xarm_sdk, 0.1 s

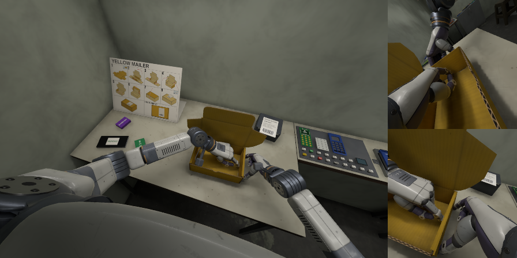R 463 -105 887, -1 46 -89, 100 2 0, 68, tips 14 -13 122, 15 96 126, 7 44 74, -10 40 66, -22 39 59. L 465 -24 866, 3 -21 -98, -16 96 -21, 0, tips 32 -78 94, 28 -104 124, 5 -40 64, -10 -38 59, -22 -37 54. Head 18 52. Camera 120 24 1533, 59 19 -79, 31 -95 0
right.set_servo_cartesian([463.3, -105.4, 886.9, -179.8, -27.7, 91.3])
right.set_gripper_position(601)
right.move_thumb(14.1, -13.0, 122.3)
right.move_index(15.0, 96.1, 125.8)
right.move_middle(6.6, 43.6, 74.0)
right.move_ring(-9.9, 40.5, 66.0)
right.move_little(-21.7, 39.2, 59.4)
left.set_servo_cartesian([464.5, -23.6, 865.8, -167.8, -0.3, -170.8])
left.set_gripper_position(0)
left.move_thumb(32.4, -78.2, 94.1)
left.move_index(28.4, -103.9, 123.6)
left.move_middle(5.3, -40.4, 63.9)
left.move_ring(-10.0, -37.8, 58.6)
left.move_little(-22.2, -37.1, 54.1)
head.move(18.1, 52.1)

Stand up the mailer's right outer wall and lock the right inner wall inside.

right.set_servo_cartesian([463.2, -102.5, 886.0, -179.8, -27.8, 91.3])
right.set_gripper_position(594)
right.move_thumb(16.3, -11.8, 122.7)
right.move_index(16.3, 95.6, 126.1)
right.move_middle(6.6, 43.6, 73.9)
right.move_ring(-10.0, 40.8, 66.2)
right.move_little(-20.6, 39.1, 59.0)
left.set_servo_cartesian([464.8, -27.8, 861.8, -168.0, -0.3, -170.8])
left.set_gripper_position(3)
left.move_thumb(32.3, -78.3, 94.0)
left.move_index(28.4, -111.9, 120.6)
left.move_middle(5.3, -40.0, 64.3)
left.move_ring(-10.1, -38.0, 58.2)
left.move_little(-22.0, -37.2, 54.0)
